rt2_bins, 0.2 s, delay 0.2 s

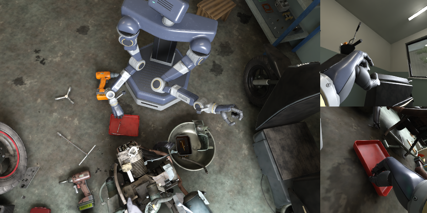R 369 -205 28, 0 0 -100, 70 71 0, 0, tips 17 41 125, 21 58 127, 4 50 123, -12 49 120, -28 52 109. L 453 484 677, 66 75 4, 41 -32 -86, 12, tips 18 -28 106, 17 -66 108, 6 -43 74, -10 -40 66, -22 -39 60. Base. Camera 881 62 1641, -38 1 -92, -24 97 11

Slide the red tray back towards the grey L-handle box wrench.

0 128 126 128 128 128 146 255 128 128 128 128 128 128 128 128 128 128 128 128 128 128 128 128 128 128 128 128 128 221 128 128 128 128 128 128 128 128 128 128 128 128 128 128 128 128 128 128
